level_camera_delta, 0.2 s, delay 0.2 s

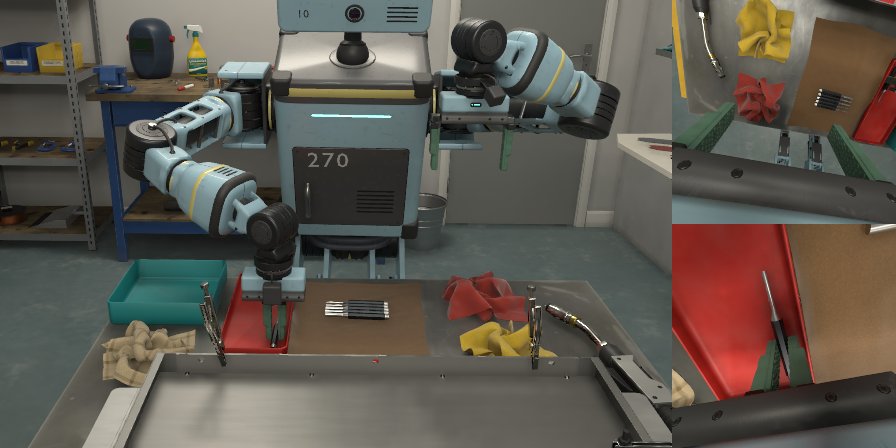R -106 640 1097, 0 100 0, 100 0 -1, 12. L 236 330 1150, 0 100 0, -100 0 3, 110. Base. Camera 659, 0 36 93, 100 -1 0

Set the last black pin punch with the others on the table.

R502465500500503501488 L500500500 B500500500
